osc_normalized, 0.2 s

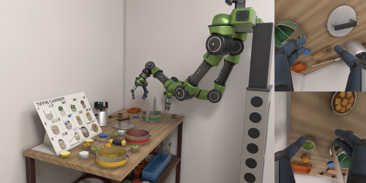R 598 -207 898, 12 9 -99, -55 84 1, 65, tips 0 -42 145, 12 40 146, -12 40 146. L 667 133 1028, 12 1 -99, 52 85 7, 65, tips 0 42 145, 12 -41 146, -12 -41 147. Base. Camera -259 1615 1342, 53 -83 -15, -84 -54 2

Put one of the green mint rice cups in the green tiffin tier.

[0.216, -0.020, -0.002, 0.024, -0.023, 0.052, -0.04, 0.000, 0.000, 0.000, 0.000, 0.000, 0.000, 0.000, 0.000, 0.000, -0.040, 0.269, -0.111, 0.008, -0.042, 0.028, -0.05, 0.000, 0.000, 0.000, 0.000, 0.000, 0.000, 0.000, 0.000, 0.000, 0.000, 0.000, 0.000]
